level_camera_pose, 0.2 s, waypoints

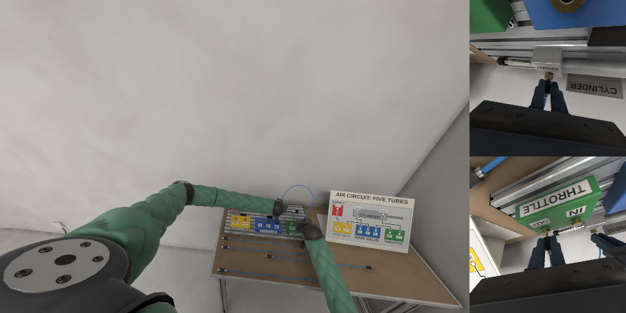R 400 821 572, 22 64 74, -96 0 28, 12. L 297 826 709, 36 66 66, -89 2 46, 12. Base. Camera 907, 0 53 85, 100 0 0
R600705393522564574404500528012 L574706427536566566411502546012 B500500500

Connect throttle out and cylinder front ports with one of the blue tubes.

R600705393521564574404500528000 L574708427536567565411502546000
